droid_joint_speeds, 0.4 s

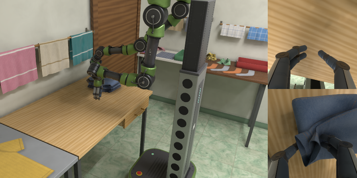R joints -13 38 43 -9 -48 -163, 707 -88 878, -11 0 -99, -99 0 11, 45, tips 0 -32 146, 12 29 146, -12 30 146. L joints 10 -1 99 40 -94 98, 468 216 882, 0 0 -100, 23 -97 0, 30, tips 0 24 146, 12 -23 147, -12 -23 146. Torso joints 731. Base. Camera -422 1458 1631, 41 -82 -41, -89 -46 5

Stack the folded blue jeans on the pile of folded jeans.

[0.00, 0.08, -0.16, -0.07, 0.18, 0.06, 0.54, 0.000, 0.000, 0.000, 0.000, 0.015, -0.001, 0.000, 0.013, 0.000, 0.00, 0.00, 0.00, 0.00, 0.00, 0.00, 0.76, 0.000, 0.000, 0.000, 0.000, 0.000, 0.000, 0.000, 0.000, 0.000, 0.000, 0.000, 0.000, 0.000]
